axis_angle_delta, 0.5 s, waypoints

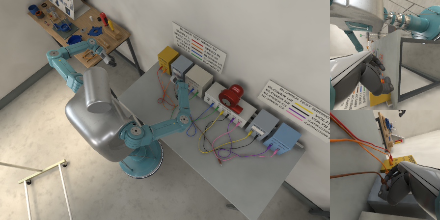R 608 -25 47, 54 13 -83, 0 99 15, 2, tips 18 35 107, 19 57 108, 7 46 63. L 380 424 140, 58 -27 -77, 42 91 0, 13, tips 17 -27 107, 17 -67 108, 6 -44 74. Base. Camera 22 -631 1358, 23 35 -91, 68 -72 -11

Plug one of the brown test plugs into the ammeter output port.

right position: 1.8 -0.2 0.3; rotation: 0.01 0.55 0.84 2.1; gripper: 0.0; thumb: 0.2 1.7 -1.1; index: 0.2 -1.6 -1.0; middle: 0.0 0.0 0.0
left position: 0.1 -0.1 0.0; rotation: -0.56 -0.46 0.69 0.4; gripper: 1.3; thumb: 0.0 0.0 0.0; index: 0.0 -0.1 0.0; middle: 0.0 0.0 0.0
base: 0.0 0.0 0.0
